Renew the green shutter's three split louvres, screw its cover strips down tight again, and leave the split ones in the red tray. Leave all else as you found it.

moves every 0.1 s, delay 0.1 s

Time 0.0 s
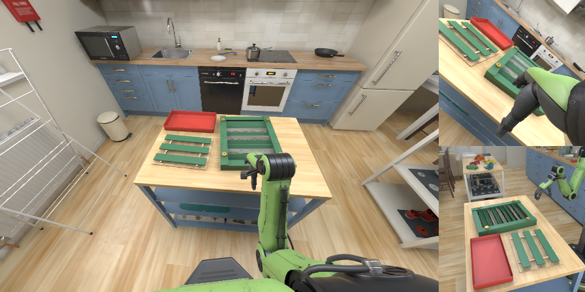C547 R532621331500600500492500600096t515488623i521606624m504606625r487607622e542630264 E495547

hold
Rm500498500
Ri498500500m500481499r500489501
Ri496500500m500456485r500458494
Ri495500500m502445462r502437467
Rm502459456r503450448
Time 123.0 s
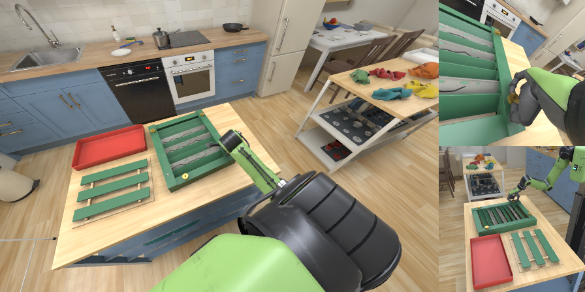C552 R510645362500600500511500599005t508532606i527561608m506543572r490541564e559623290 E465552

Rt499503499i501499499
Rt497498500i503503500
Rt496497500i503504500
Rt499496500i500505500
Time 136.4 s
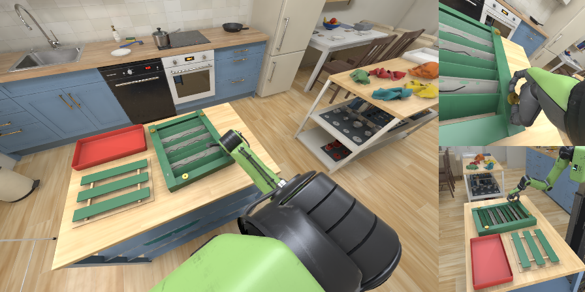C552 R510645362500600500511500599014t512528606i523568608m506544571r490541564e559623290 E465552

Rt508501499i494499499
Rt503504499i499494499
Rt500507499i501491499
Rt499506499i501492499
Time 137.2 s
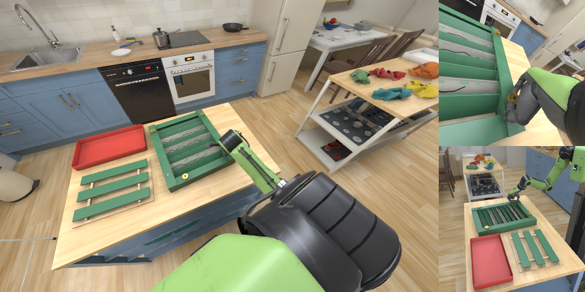C552 R510645362500600500511500599010t516530606i519564609m506544571r490541564e559623290 E465552

Rt495507498i504493498
Rt495508498i504493498
Rt496508498i503493498
Rt497508498i502493498
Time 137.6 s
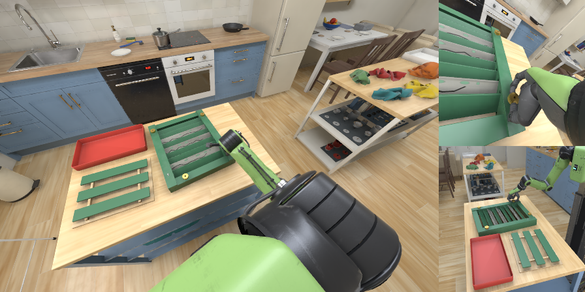C552 R510645362500600500511500599007t509532606i526562608m506544571r490541564e559623290 E465552

Rt497502500i503498500
Rt497499500i504502500
Rt496498500i503504500
Rt500497500i501504500
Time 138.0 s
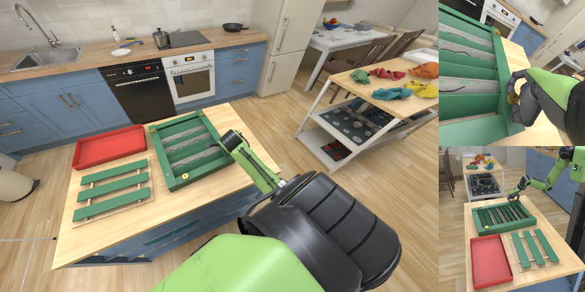C552 R510645362500600500511500599007t504532606i531562608m506544571r490541564e559623290 E465552

Rt506496500i495505500
Rt512496500i489505500
Rt513497500i487504500
Rt509500499i492501499
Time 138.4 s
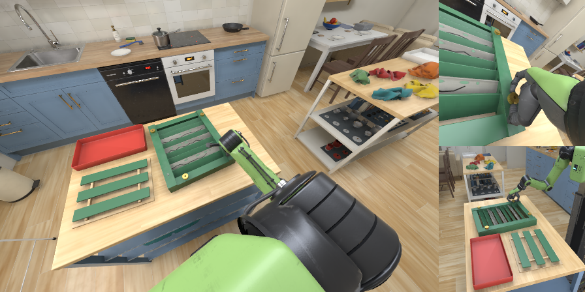C552 R510645362500600500511500599015t515527607i521569609m506544571r490541564e559623290 E465552

Rt504503499i497496499
Rt501506499i500492499
Rt500507499i501492499
Rt499505499
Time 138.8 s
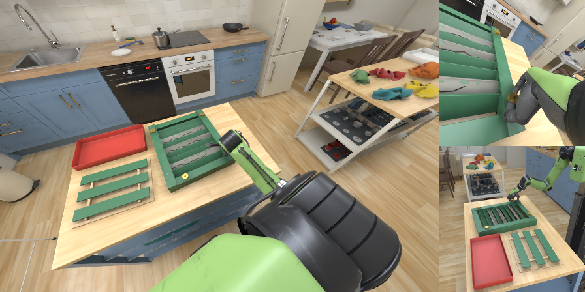C552 R510645362500600500511500599010t519530606i517565608m506544571r490541564e559623290 E465552

Rt498505498
Rt497505498i503494498
Rt495505498i504494497
Rt495506498i505493497
Rt495507498i504493498
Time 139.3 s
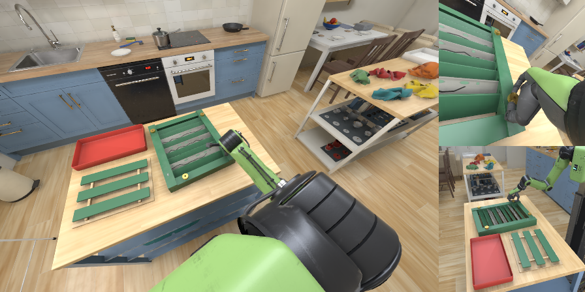C552 R510645362500600500511500599009t515530606i521564608m506544571r490541564e559623290 E465552

Rt496508498i504493498
Rt497508498i502493498
hold
Rt497501500i503500500
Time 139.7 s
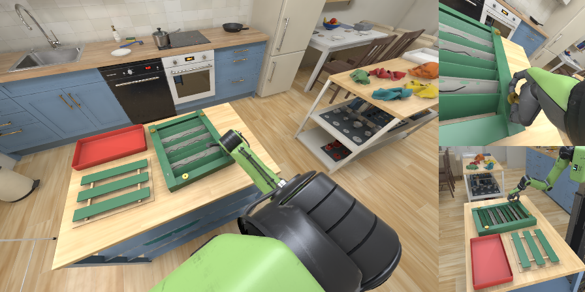C552 R510645362500600500511500599005t508532606i528561608m506544571r490541564e559623290 E465552

Rt496498500i504503500
Ri503504500
Rt503497500i498506500
Rt510496500i491506500
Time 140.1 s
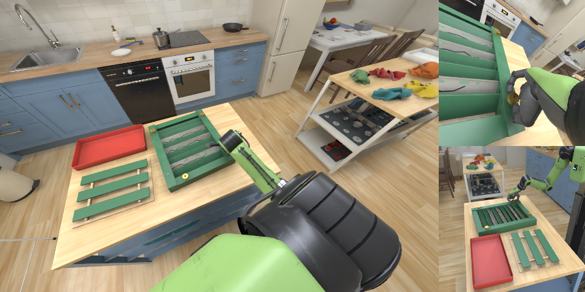C552 R510645362500600500511500599008t504531606i531564608m506544571r490541564e559623290 E465552

Rt514496500i487505500
Rt511498500i489501500
Rt506501499i495497499
Rt502505499i499493499
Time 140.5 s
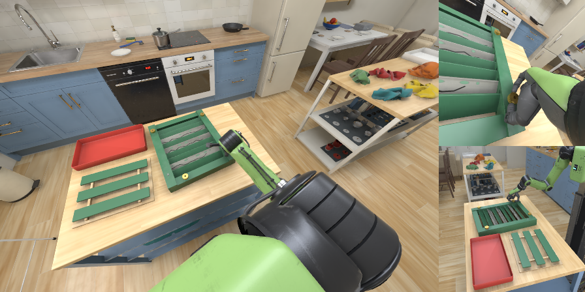C552 R510645362500600500511500599015t518527606i518569608m506544571r490541564e559623290 E465552

Rt500507499i501492499
Rt499506499i501493499
Rt498505499
Rt497505498i502494498
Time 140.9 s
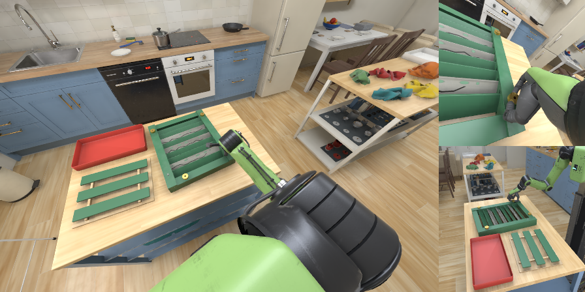C552 R510645362500600500511500599010t519530606i517565609m506544571r490541564e559623290 E465552

Rt496505498i504494498
Rt495506498i505494498
Rt495507498i505493497
Rt496508498i504493497
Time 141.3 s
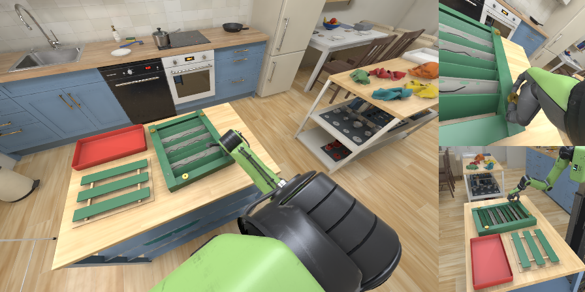C552 R510645362500600500511500599009t513530606i522564609m506544571r490541564e559623290 E465552

Rt496508498i502493498
Rt498508498i501493498
Rt497502500i503499500
Rt496499500i503502500
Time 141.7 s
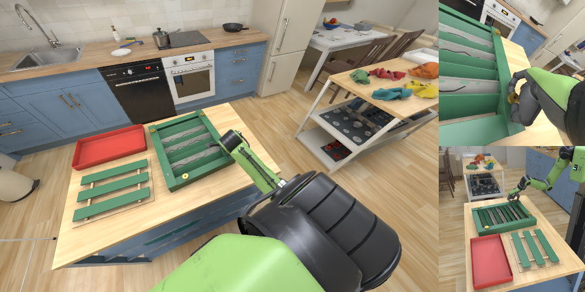C552 R510645362500600500511500599005t507533606i528560608m506544571r490541564e559623290 E465552

Rt496497500i503504500
Rt501497500i500505500
Rt508496500i494506500
Rt513496500i488505500
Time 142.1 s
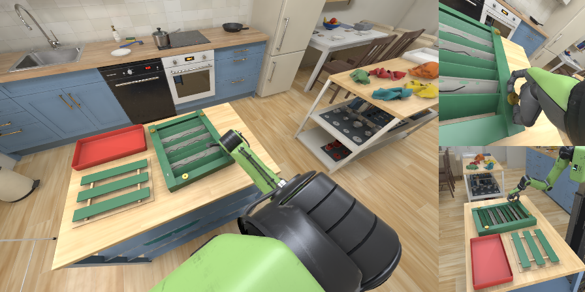C552 R510645362500600500511500599010t505530606i530565608m506544571r490541564e559623290 E465552

Rt513497500i488503500
Rt508500499i492499499
Rt504504499i498495499
Rt501507499i501492499
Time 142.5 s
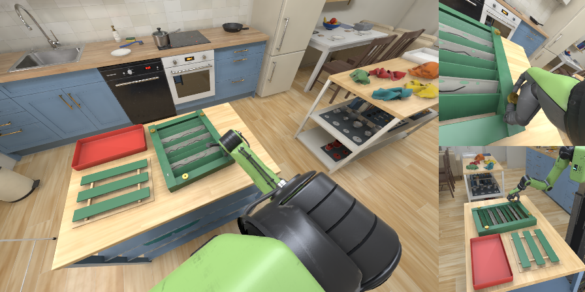C552 R510645362500600500511500599014t519527606i517568608m506544571r490541564e559623290 E465552

Rt499507499i501492499
Rt498505499
Rt497505498i501494498
Rt496505498i503494498
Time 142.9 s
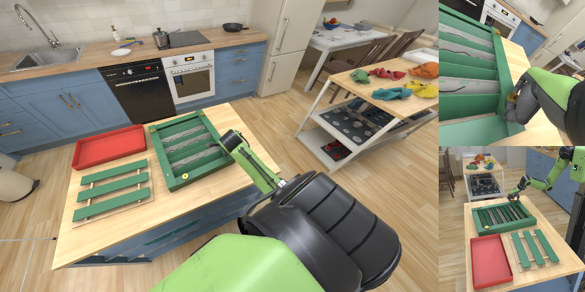C552 R510645362500600500511500599010t518530606i517564608m506544571r490541564e559623290 E465552

Rt495506498i504494498
Rt495507498i505493498
Rt495507498i504493498
Rt496508498i504493498
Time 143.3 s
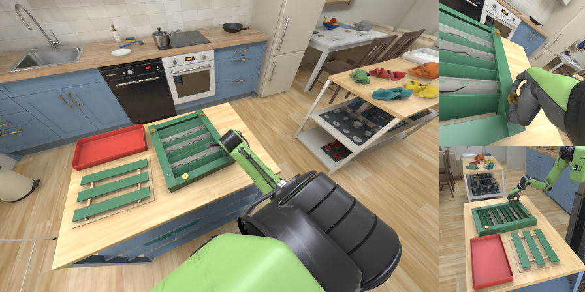C552 R510645362500600500511500599008t511531606i524563609m506544571r490541564e559623290 E465552

Rt497508498i502493498
Rt496503500i503498500
Rt496500500i503501500
Rt496498500i503504500
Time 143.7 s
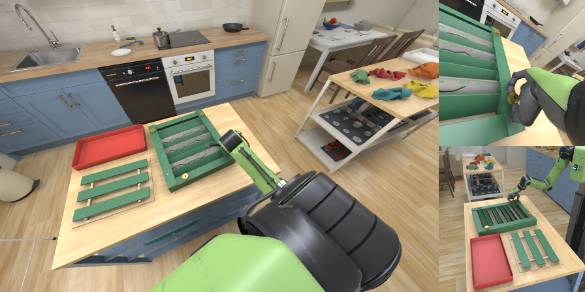C552 R510645362500600500511500599005t505532607i529561609m506544571r490541564e559623290 E465552

Rt499497499
Rt505496500i496505500
Rt511496500i490505500
Rt514497500i487504500
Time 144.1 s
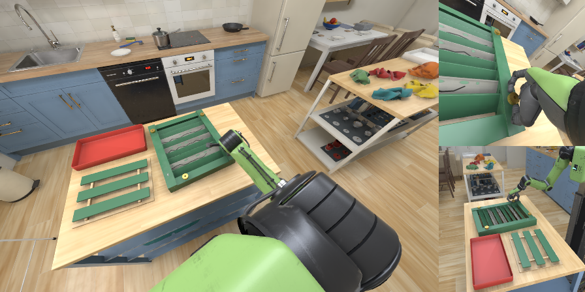C552 R510645362500600500511500599012t509528606i526567609m506544571r490541564e559623290 E465552

hold
Rt505502499i496497499
Rt502505499i500493499
Rt501507498i501491498
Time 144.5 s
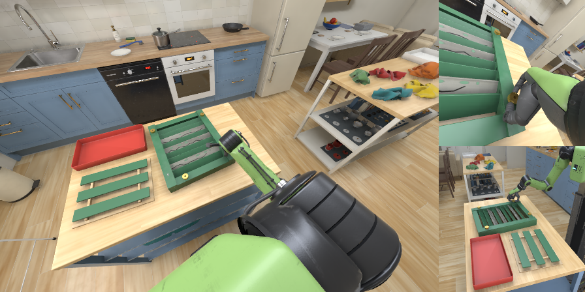C552 R510645362500600500511500599012t519529606i517566608m506544571r490541564e559623290 E465552

Rt499506499
Rt498505499i501494498
Rt497505499i503494498
Rt496505498i504494498
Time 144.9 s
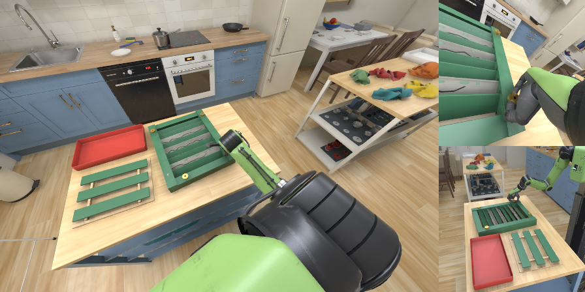C552 R510645362500600500511500599010t517530606i518565608m506544571r490541564e559623290 E465552

Rt495506498i505493498
Rt495507498i504493497
Rt495508498i503493497
Ri502493498
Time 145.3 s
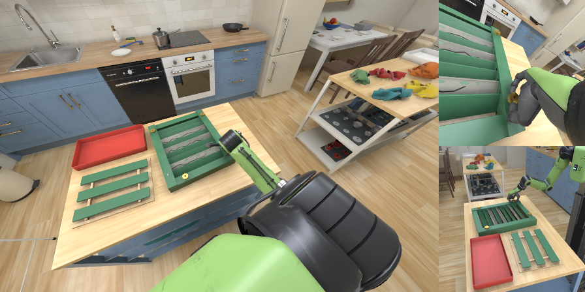C552 R510645362500600500511500599007t510531606i525562608m506544571r490541564e559623290 E465552

Rt498508498i501493498
Rt497501500i503500500
Rt496498500i504503500
Ri503504500
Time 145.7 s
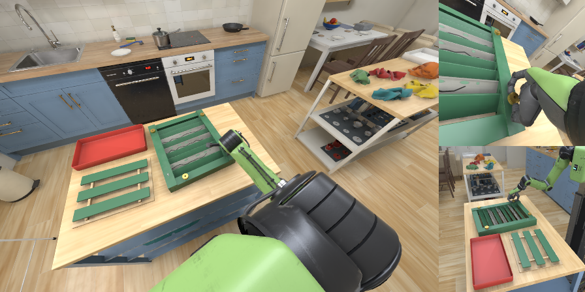C552 R510645362500600500511500599006t505532606i530561608m506544571r490541564e559623290 E465552

Rt502497500i499505500
Rt508496500i492506500
Rt513496500i487505500
Rt513497500i489503500
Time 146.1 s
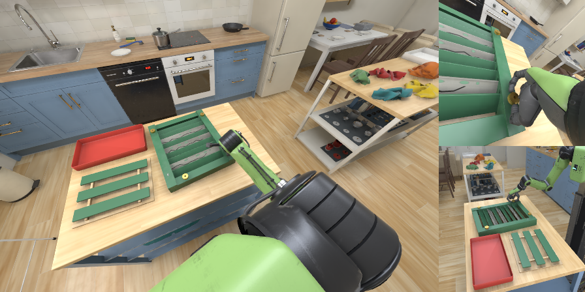C552 R510645362500600500511500599014t512527606i523568609m506544571r490541564e559623290 E465552

Rt508501499i494498499
Rt503504499i499494499
Rt500507499i501491499
Rt498506499i501493499
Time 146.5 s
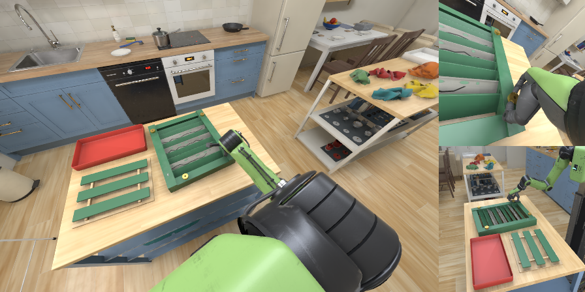C552 R510645362500600500511500599011t519529606i518565608m506544571r490541564e559623290 E465552

Rt498505499
Rt497505499i502494498
Rt496505499i503494498
Rt495506498i504494497
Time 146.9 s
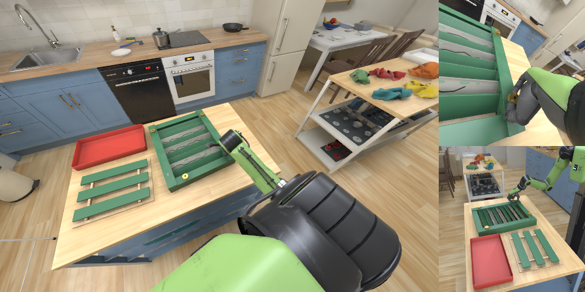C552 R510645362500600500511500599010t516530606i519564609m506544571r490541564e559623290 E465552

Rt495507498i504493498
Rt495507498i504493498
Rt496508498i503493498
Ri502493498
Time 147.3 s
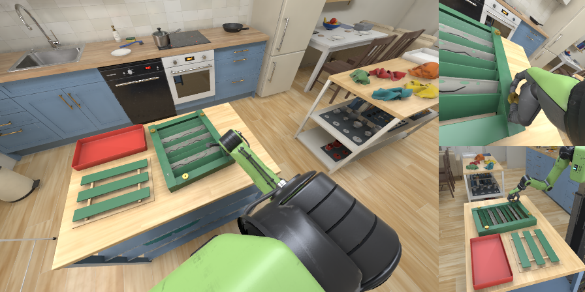C552 R510645362500600500511500599007t509531606i526562608m506544571r490541564e559623290 E465552

Rt497502500i503499500
Rt496499500i504502500
Rt495498500i503504500
Rt499497500i500504500
